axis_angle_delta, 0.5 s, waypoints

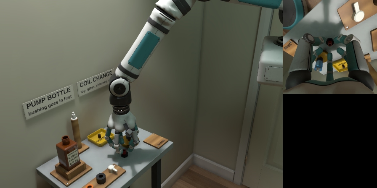R 582 308 47, -1 0 -100, 98 -20 -1, 45, tips 0 -31 147, 29 -9 147, 18 25 146, -18 25 147, -29 -9 147. Camera 169 1004 641, 39 -82 -43, -91 -42 -3

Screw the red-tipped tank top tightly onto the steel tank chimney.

position: 0.0 0.0 -2.4; rotation: -0.08 -0.98 -0.18 0.5; gripper: 3.8; thumb: 0.0 0.3 0.0; index: -0.3 0.0 0.0; middle: -0.1 -0.1 0.0; ring: 0.2 -0.3 0.0; little: 0.3 0.1 0.0
